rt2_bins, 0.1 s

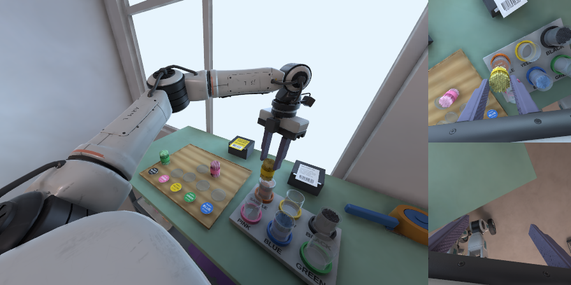R 330 -400 273, 0 0 -100, -42 -91 1, 128. L 528 216 200, -1 1 -100, -22 -97 0, 45. Base. Camera 131 66 503, 58 63 -52, 73 -68 0

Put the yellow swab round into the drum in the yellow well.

0 128 128 128 128 128 128 0 132 109 128 128 128 128 171 128 128 128
